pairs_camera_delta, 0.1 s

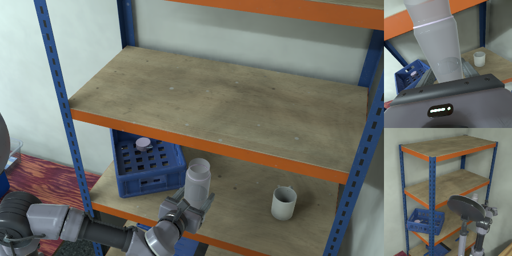R 20 188 1179, 41 -36 84, 90 33 -29, 67. Camera 1150, 0 -79 -62

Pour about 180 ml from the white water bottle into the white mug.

position x=+21 y=+19 z=+40 rotation rx=+1.4 ry=-3.1 rz=+3.0 grip=-10
